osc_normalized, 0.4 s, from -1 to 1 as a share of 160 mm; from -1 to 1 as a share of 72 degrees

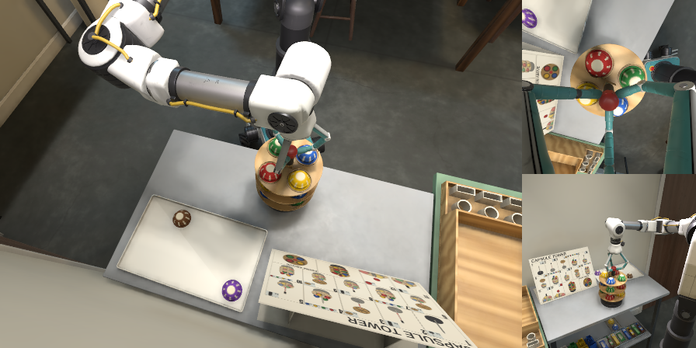R 452 -173 226, 0 0 -100, -76 64 1, 25, tips 0 -19 166, 17 9 166, -17 10 166. Base. Camera 764 -328 879, -40 10 -91, 27 96 -1

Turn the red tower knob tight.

[0.002, 0.005, 0.005, -0.001, 0.002, -0.209, 0.88, 0.000, 0.000, 0.000, 0.000, 0.000, 0.000, 0.000, 0.000, 0.000, 0.000, 0.000, 0.000]
